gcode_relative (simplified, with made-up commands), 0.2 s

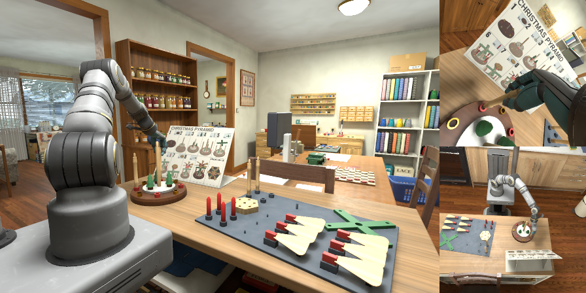R 536 347 1002, 2 -1 -100, 100 0 2, 8, tips 13 28 105, 21 50 105, 5 49 106. Base. Camera -141 -425 1190, 82 54 -16, 55 -83 0

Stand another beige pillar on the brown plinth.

G91 G1 X0.4 Y0.2 Z-4.0 A0.0 B0.0 C0.0 S0.0
M100 (thumb) 1.6 0.7 -0.4
